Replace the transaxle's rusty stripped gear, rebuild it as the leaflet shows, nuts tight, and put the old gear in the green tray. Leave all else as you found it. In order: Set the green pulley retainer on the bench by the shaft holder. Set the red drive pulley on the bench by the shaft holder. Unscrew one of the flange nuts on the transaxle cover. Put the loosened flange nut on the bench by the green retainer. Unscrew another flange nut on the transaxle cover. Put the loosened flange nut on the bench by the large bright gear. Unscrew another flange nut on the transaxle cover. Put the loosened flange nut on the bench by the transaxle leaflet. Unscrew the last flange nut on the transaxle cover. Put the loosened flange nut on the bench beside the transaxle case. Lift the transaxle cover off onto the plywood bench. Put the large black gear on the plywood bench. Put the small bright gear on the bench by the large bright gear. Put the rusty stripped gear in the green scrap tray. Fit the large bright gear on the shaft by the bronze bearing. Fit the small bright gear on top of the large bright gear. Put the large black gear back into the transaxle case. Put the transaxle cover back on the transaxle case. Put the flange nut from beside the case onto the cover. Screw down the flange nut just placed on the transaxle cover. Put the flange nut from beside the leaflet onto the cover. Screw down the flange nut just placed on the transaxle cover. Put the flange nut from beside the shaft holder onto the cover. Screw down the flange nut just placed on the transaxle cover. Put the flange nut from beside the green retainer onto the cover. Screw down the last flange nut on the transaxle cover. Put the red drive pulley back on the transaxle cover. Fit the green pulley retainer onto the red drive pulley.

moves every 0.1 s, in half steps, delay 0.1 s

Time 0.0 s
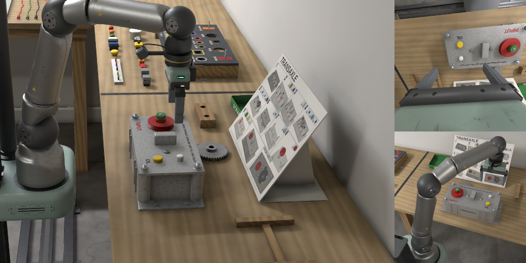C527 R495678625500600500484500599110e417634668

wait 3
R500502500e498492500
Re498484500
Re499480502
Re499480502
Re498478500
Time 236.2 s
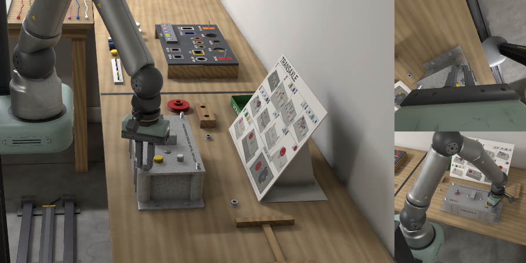C527 R477712611500600500406500533016e430586650

R502500501500616498500
R502500501500616498500e523502527
R502500501500616500500
R502500501500614498500
R502500501500614498500
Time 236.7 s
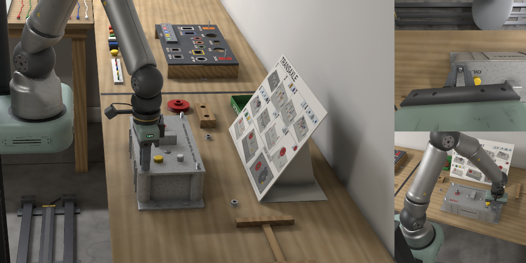C527 R477712611499600500476500597016e436587657

R502500500500616500500
R502500500500614500500
R502500500500614498500
R502500500500616498500
R502502500500614498500
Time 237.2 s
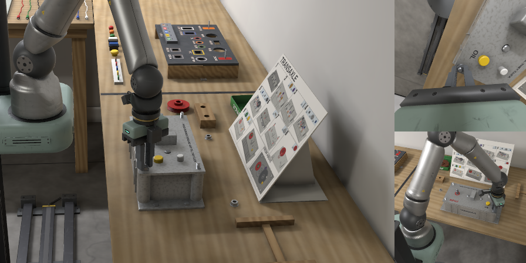C527 R477712612500600500582500558016e441588663

R502502500500612498500
R502502500500614500500
R500502500500614500500e531516533
R500502500500614498500
R500502500500614498500
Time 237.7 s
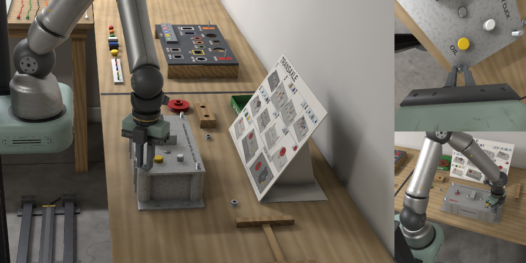C527 R477712612500600500589500454016e449591671

R500502500500614500500
R500502500500614500500
R500502500498612500500
R500502500500606500511
R500502500500566500500
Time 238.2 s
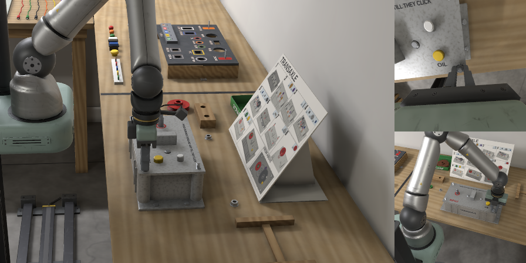C527 R477712612500600500511500401016e457597680

hold
hold
R500500500500492500500
R500500500500452500500e490490492
R500500500500408500500
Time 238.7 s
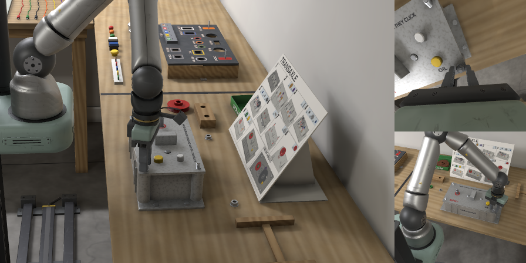C527 R477712612500600500489500401027e460600682

R500500500500390500500
R500498498500386500500
R500498500500386500500
R500500500500386500500
R500500500500388500500
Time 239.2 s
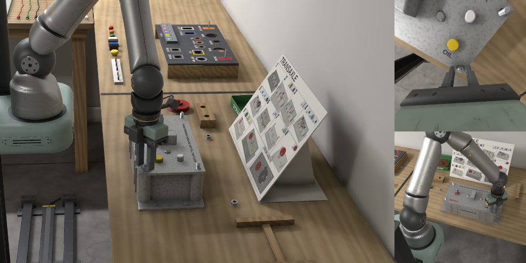C527 R477712612500600500581500442027e452593674

R500500500500388500500
R500500500500386500500
R500500500500386500500
R500498500500388500500
R500500500500388500500
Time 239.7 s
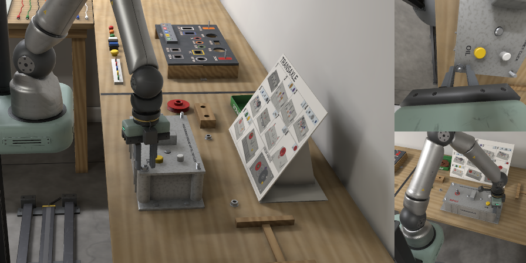C527 R477712612500600500589500545027e443589666

R500500500500388500500
R500500500500388500500
R500500500500386500500
R500500500500386500500
R500500500500388500500
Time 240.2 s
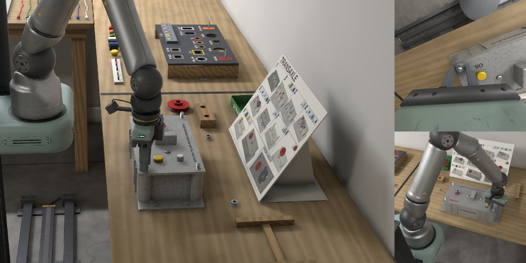C527 R477712612500600500501500600027e437587658

R500500500498388500500
R500500500498386500500e486498485
R500500500500386500500
R500500500500386500500
R500500500500386500500
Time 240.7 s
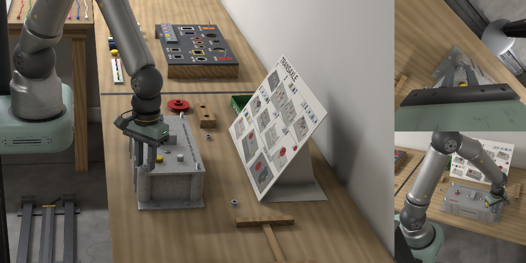C527 R477712612500600500412500547027e432586653

R500500502500388500500
R500500500500396500500
R500500500500436500500
R500500500500478500500
hold
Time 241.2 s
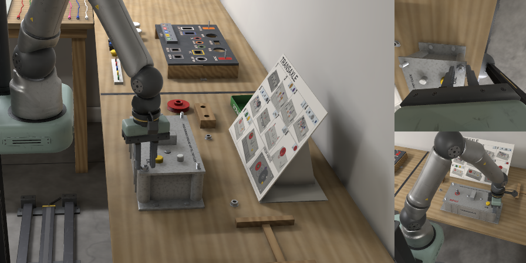C527 R477712612500600500406500466027e427587647

R500500500
R500500500500500500473
hold
hold
hold
R502500501500508500500
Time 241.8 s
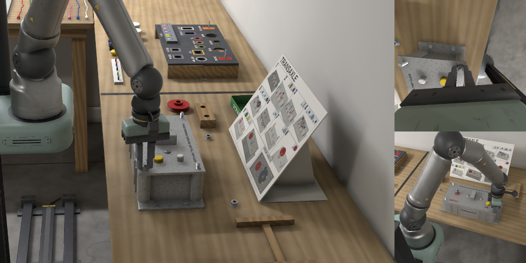C527 R477712611500600500406500466016e427587647

R502500501500550500500
R502500501500592500500
R502500501500610500500
R502500501500614498500
R502500501500614498500
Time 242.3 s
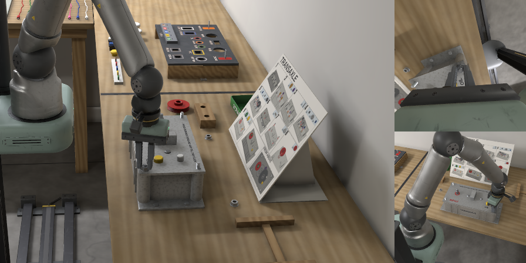C527 R477712611500600500403500523016e430586650

R502500501500614500500
R502500501500616500500
R502500501500616498500
R502500501500614498500
R502500500500614498500e525504527
